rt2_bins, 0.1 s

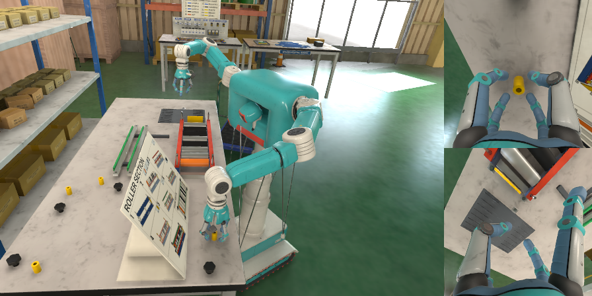R 276 -420 1068, 1 0 -100, 84 -54 1, 32, tips 0 -23 123, 92 0 112, 0 23 123, -94 0 111. L 582 411 877, 0 0 -100, 100 10 0, 46, tips 0 30 123, 29 0 123, 0 -29 123, -29 0 123. Base. Camera 976 961 1586, -51 -70 -49, -83 56 6

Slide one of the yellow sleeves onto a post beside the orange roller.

0 128 128 128 128 128 128 190 128 128 128 128 128 128 128 128 128 128 128 128 128 128 128 128 128 128 162 128 128 128 128 128 128 128 128 128 128 128 128 128 128 128
